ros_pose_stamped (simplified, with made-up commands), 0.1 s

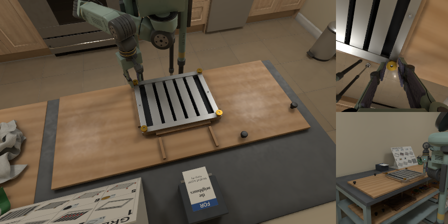R 439 -178 950, 0 0 -100, 33 -94 0, 31. Base. Camera 1026 -164 1556, -54 12 -84, 24 97 -1
pose: {position: {x: 0.4386, y: -0.1783, z: 0.9496}, orientation: {x: -0.986, y: -0.168, z: 0.000, w: 0.001}}
gripper: {position: 0.0306}
base: {forward: 0.0000, left: 0.0000, turn_left: 0.000}

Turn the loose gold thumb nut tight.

pose: {position: {x: 0.4387, y: -0.1784, z: 0.9486}, orientation: {x: -0.919, y: -0.394, z: 0.001, w: 0.001}}
base: {forward: -0.0001, left: 0.0000, turn_left: 0.000}
